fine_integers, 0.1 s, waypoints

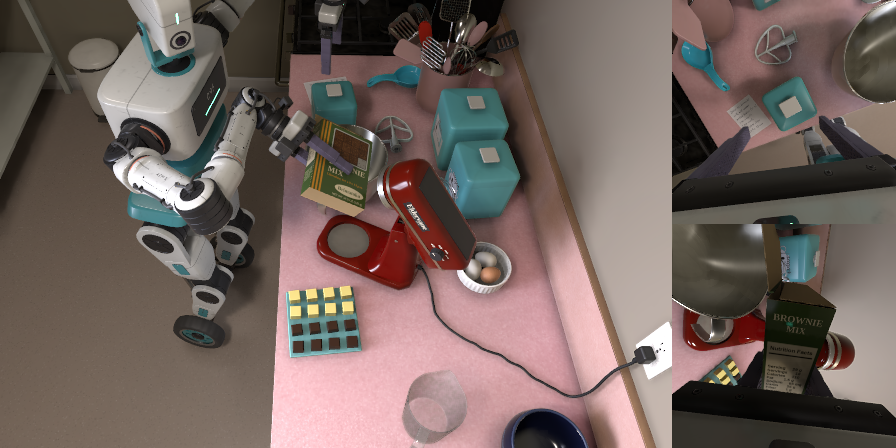R 507 -133 269, 86 -15 -49, 48 -6 87, 46. L 390 288 268, 0 0 -100, 0 -100 0, 128. Base. Camera 634 -901 1186, -10 56 -82, 98 22 3
50704,-13288,26874,16543,14305,8140,4561,38968,28771,26795,-31411,-29,9,12800,0,0,0

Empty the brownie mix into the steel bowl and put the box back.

51078,-10338,24874,15824,15233,7495,4323,38927,28769,26797,-31423,-30,7,12800,-37,-8,0
